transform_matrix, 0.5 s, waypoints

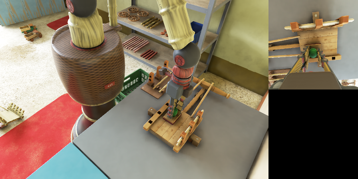R 567 85 69, 0 0 -100, 13 -99 0, 28. Base. Camera 856 -343 689, -56 43 -71, 61 79 0
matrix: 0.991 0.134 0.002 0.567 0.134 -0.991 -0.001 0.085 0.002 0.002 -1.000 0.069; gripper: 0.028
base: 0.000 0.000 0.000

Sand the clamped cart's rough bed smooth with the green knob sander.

matrix: 0.992 0.130 0.003 0.577 0.130 -0.992 0.002 0.025 0.003 -0.002 -1.000 0.063; gripper: 0.000
base: 0.000 0.000 0.001
